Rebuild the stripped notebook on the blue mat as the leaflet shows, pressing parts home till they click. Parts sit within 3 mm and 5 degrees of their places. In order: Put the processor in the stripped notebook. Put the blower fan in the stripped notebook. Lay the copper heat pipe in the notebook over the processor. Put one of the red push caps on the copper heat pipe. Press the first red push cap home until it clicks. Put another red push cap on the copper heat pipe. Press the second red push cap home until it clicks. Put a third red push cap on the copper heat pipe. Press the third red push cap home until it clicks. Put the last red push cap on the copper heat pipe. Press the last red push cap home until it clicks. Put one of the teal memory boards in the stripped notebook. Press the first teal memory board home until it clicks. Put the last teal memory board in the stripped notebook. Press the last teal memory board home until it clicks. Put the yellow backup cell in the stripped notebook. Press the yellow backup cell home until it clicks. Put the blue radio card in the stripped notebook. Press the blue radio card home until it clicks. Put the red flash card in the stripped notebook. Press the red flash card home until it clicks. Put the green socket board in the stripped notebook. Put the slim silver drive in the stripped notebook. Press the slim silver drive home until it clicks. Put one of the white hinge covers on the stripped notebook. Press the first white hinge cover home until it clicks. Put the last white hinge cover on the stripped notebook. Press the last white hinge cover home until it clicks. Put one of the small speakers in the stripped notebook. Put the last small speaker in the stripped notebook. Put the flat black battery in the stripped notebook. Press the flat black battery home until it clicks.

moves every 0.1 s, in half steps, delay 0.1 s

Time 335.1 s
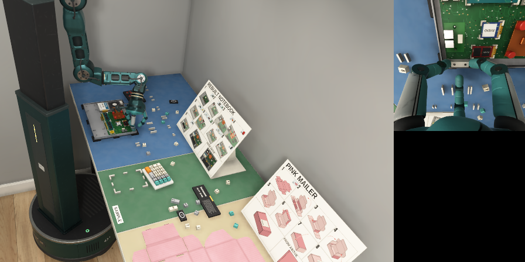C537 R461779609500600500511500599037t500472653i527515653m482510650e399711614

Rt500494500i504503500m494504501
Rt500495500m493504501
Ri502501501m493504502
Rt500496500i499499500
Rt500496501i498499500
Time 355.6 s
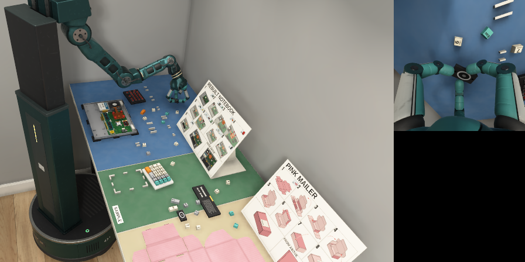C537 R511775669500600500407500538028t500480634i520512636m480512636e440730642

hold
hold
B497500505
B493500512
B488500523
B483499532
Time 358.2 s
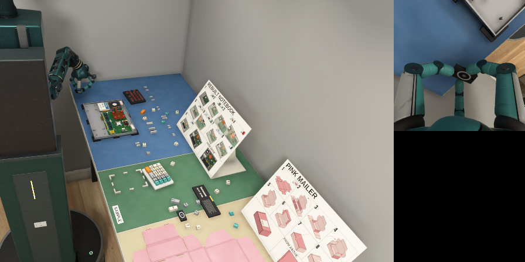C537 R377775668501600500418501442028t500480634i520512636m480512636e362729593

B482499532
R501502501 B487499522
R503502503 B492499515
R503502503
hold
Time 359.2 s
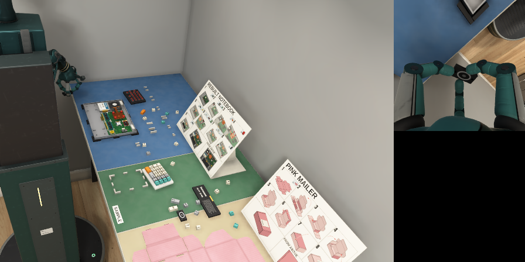C537 R365775660500600500425500434028t500480634i520512636m480512636e358729584

hold
R503500500 B500500500
R519500491500504500500
R541500482500510500500
R562500474500516500500
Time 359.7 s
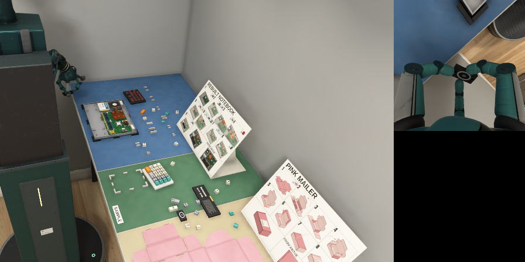C537 R366775660500600500425500434028t500480634i520512636m480512636e359730583

R578500468500520500500
R586500464500520500500
R587500462500520500500
R583500464500520500500
R575502467499520499500
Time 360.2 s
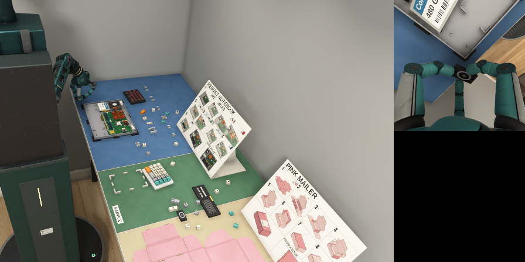C537 R386775651500600501415500448028t500480634i520512636m480512636e367734578

R557506476499514499500
R538510485499510499500
R517512492
R506514497500502500500
R500514500
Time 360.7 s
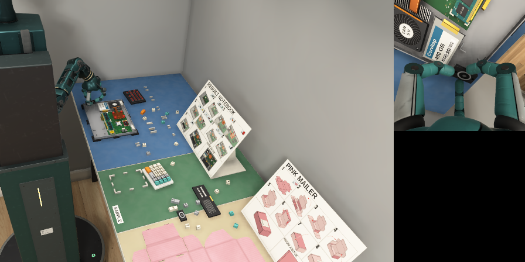C537 R399777646500600500409500458027t500480634i520512636m480512636e372735575

R500510500
R500506500
hold
R499502501
hold
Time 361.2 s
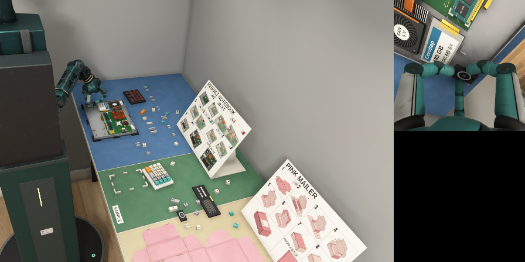C537 R400779646500600500409500459027t500480634i520512636m480512636e372736575

hold
hold
R500502503500502500500
R500504506500504500500
R500502506
R500502503
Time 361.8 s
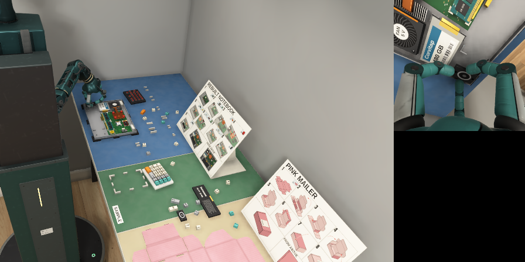C537 R399780646500600500408500460027t500480634i520512636m480512636e371735575

Ri491496494
R499504501i491496494m509496494
Ri491496494m509496494
R496504501i491496494m509496494
R497506500i491496495m509496495
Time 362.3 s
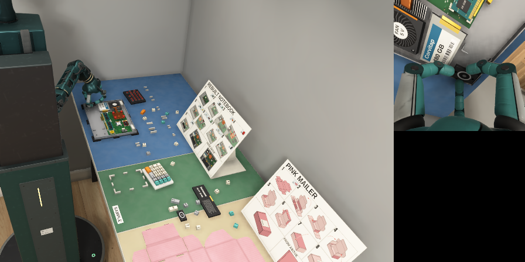C537 R399781647500600500408500460027t500480634i520512636m480512636e371735576

R501508499i491496495m509496495
R501506499i491496495m509496495
R500506500i491496495m509496495
Ri491496495m509496495
Ri491496495m509496495
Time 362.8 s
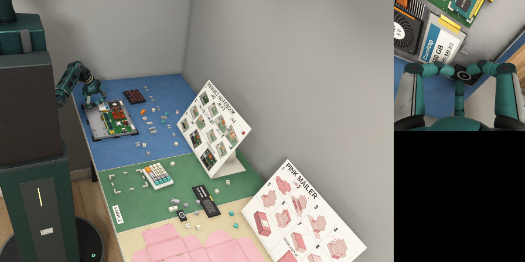C537 R399782647500600500408500460027t500480634i520512636m480512636e371735576

Ri490496494m509496495
Ri490496494m509496495
Ri493497496m507497497
Rt500501500i497499499m502499499
Rt500499500i501500500m499500500
Rt500498500i501501500m499501500
Rt500497500i502501500m498501500
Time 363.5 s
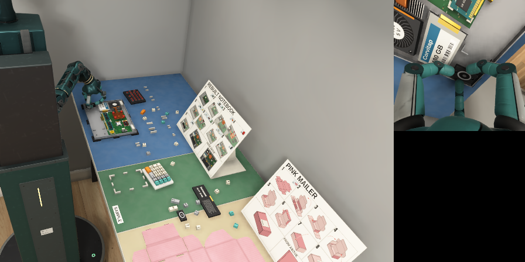C537 R399782647500600500408500460028t500480634i520512637m480512636e371735576

Rt500497500i503502500m497502501
Rt500497500m496502501
Rm496502501
Rm496502501
Rm496502501
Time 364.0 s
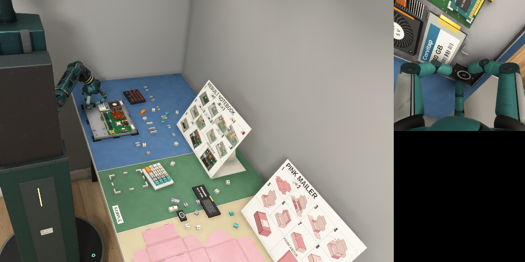C537 R399782647500600500408500460035t500476634i523514637m477513636e371735576

hold
R500498500
R500494500
R500484500m500500501
R500476500t500499501m502499500
R500482500t500498502
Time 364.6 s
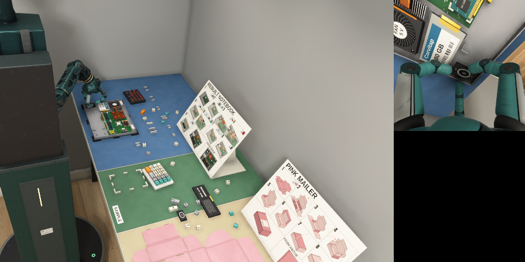C537 R399780647500600500408500460038t500476634i524514637m475515637e371735576

Rt500498502
hold
Rt500499501
R503498497t500498500i501501500m499501500
R514490485500508500500t500498500
R530484468500516500500
R551488446500524500500
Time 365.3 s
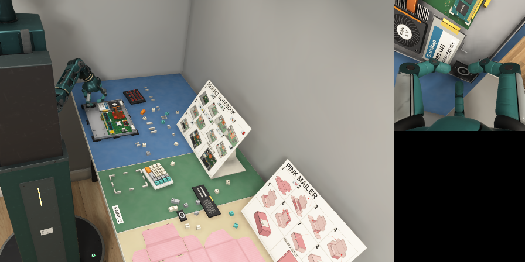C537 R400778646500600500408500462040t500472636i524514637m475514637e372735576

R566494430500530500500
R575498419499534501500
R577498418499536501500
R575500419500536500500
R575500419499536499500
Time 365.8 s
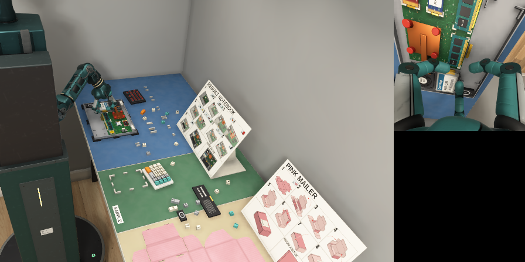C537 R417776628499600500401499488041t500472636i525514637m475514637e377739567

R577500418499534499500
R577500418499534499500
R575500419499536499500
R577498421499536499500
R577498421500534500500
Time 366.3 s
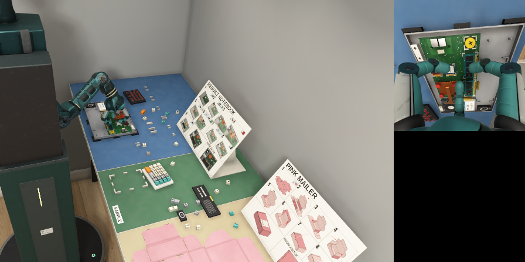C537 R437776606500600500402500521041t500472636i525514637m475514637e384741559

R577500421500534500500
R575500419499536499500
R577500418499536499500
R577498418499534499500
R577498418499534499500
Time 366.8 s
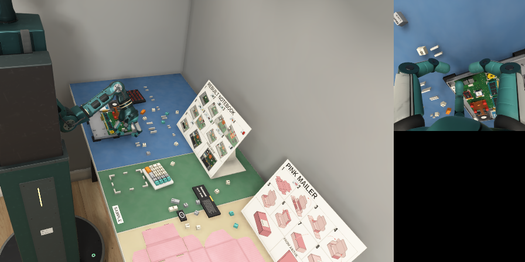C537 R458776585500600501414499551041t500472636i525514637m475514637e394739554

R575500419499536499500
R577500421500536500500
R577498421500536500500
R575498419499534499500
R574498421499534499500
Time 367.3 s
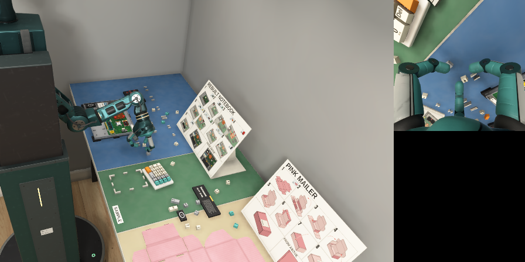C537 R478776563499600501435499576041t500472636i525514637m475514637e408733550

R569498427499532499500
R556498442499526499500
R538500458499518499500
R518500478
hold
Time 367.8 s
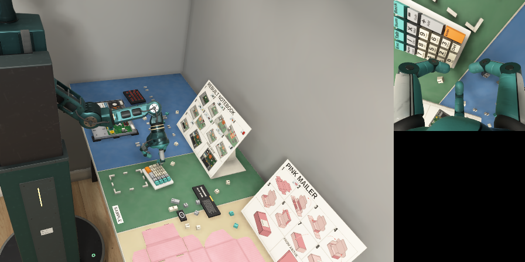C537 R494776546500600500456500590041t500472636i525514637m475514637e423723545

hold
R499498501500500500500
hold
B497500500
B489500500
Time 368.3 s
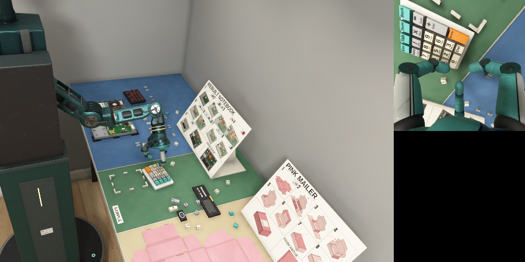C537 R495775545500600500457500590041t500472636i525514637m475514637e423722545

B478500499
B466500499
B455500498
B446500498
B440500498
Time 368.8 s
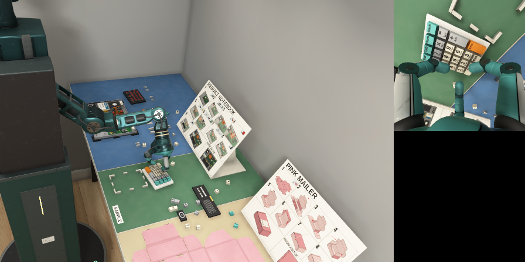C537 R500775534500600500457500590041t500472636i525514637m475514637e429722533

B436500498
R500500500 B433500498
B433500498
B435500498
B440500498
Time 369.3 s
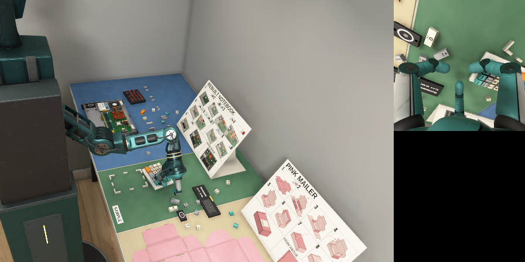C537 R515775502500600500458500591041t500472636i525514637m475514637e443722502

B446500499
B455500499
B465500499
B477500499
B489500500
